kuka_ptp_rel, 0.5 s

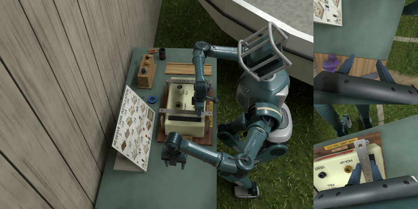R joints 99 2 -87 97 -81 93 -83, 348 79 199, 0 0 -100, 2 100 0, 27. L joints 122 68 -105 80 -81 107 -84, 450 469 292, 0 0 -100, -99 10 0, 64. Torso joints 307. Base. Camera 354 1143 1593, 14 -61 -78, -99 -12 -8

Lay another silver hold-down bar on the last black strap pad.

R: PTP_REL {A1 -0.60, A2 -1.83, A3 -0.80, A4 -1.26, A5 -1.16, A6 -0.92, A7 -0.11}
R: GRIP(0.0)
